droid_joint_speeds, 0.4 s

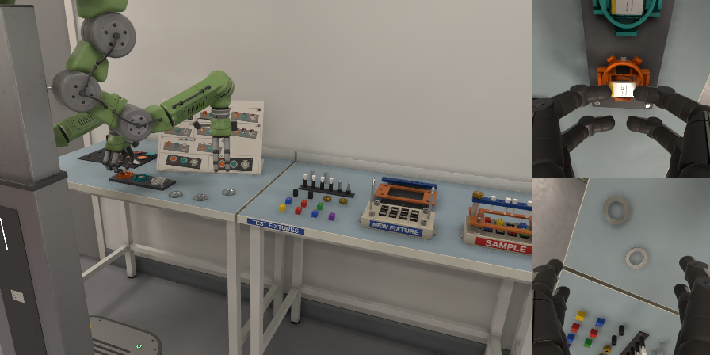R joints 30 -36 77 71 122 145 64, 372 -367 135, 0 0 -100, 89 46 0, 126, tips 18 -74 147, 18 74 147, -18 74 147, -18 -74 147. L joints -26 -7 9 108 120 142 150, 376 74 32, 3 7 -100, -100 -1 -3, 21, tips 19 19 131, 18 -18 131, -18 -14 129, -18 14 129. Torso joints 761. Base. Camera -878 -1041 612, 87 35 -36, 38 -92 1

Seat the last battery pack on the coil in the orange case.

[0.00, 0.00, 0.00, 0.00, 0.00, 0.00, 0.00, 0.00, 0.000, 0.000, 0.000, 0.000, 0.000, 0.000, 0.000, 0.000, 0.000, 0.000, 0.000, 0.000, -0.05, 0.03, -0.02, -0.05, -0.06, -0.02, 0.04, 0.95, 0.000, 0.000, 0.000, 0.000, 0.000, 0.000, 0.000, 0.000, 0.000, 0.000, 0.001, 0.002, 0.000, 0.000, 0.000, 0.000]
